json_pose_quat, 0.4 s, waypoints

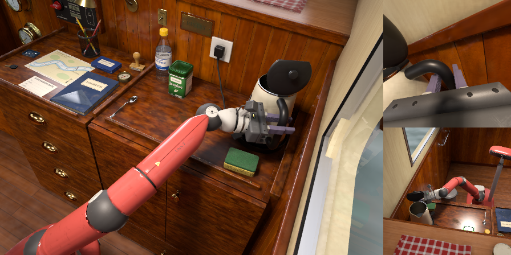R 563 -534 1021, 46 -89 -6, -88 -45 -14, 27. Camera -79 -516 1544, 66 28 -70, 46 -89 8
{"arm": {"position": [0.563, -0.534, 1.021], "rotation": [0.316, 0.593, -0.421, 0.609], "gripper": 0.027}}

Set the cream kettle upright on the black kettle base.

{"arm": {"position": [0.562, -0.534, 1.019], "rotation": [0.310, 0.589, -0.427, 0.613], "gripper": 0.000}}
